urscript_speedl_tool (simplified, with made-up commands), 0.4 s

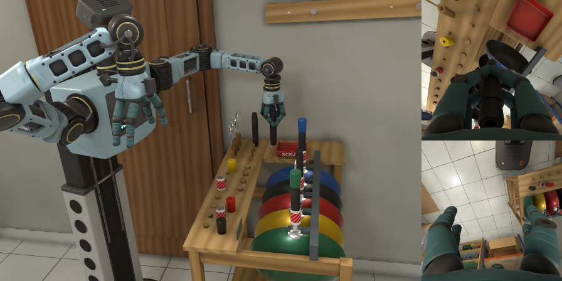R -188 354 889, 0 100 0, 46 0 89, 112, tips 19 -66 131, 19 66 131, -19 66 131, -19 -66 131. L 196 632 1569, 0 100 1, 98 0 21, 0, tips 19 4 131, 19 -7 131, -19 -6 130, -19 5 130. Base. Camera 847, -3 40 91, 100 8 0

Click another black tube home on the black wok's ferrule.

right: speedl(in_tool([0.000, 0.000, 0.000, 0.00, 0.00, 0.00]), a=5)
right: rq_move(0)
right: set_thumb([0.000, 0.000, 0.000])
right: set_index([0.000, 0.000, 0.000])
right: set_middle([0.000, 0.000, 0.000])
right: set_ring([0.000, 0.000, 0.000])
left: speedl(in_tool([-0.269, 0.030, -0.009, 0.01, -0.01, -0.12]), a=5)
left: rq_move(254)
left: set_thumb([0.000, 0.000, 0.000])
left: set_index([0.000, 0.000, 0.000])
left: set_middle([0.000, 0.000, 0.000])
left: set_ring([0.000, 0.000, 0.000])
set_base([0.000, 0.000, 0.000])
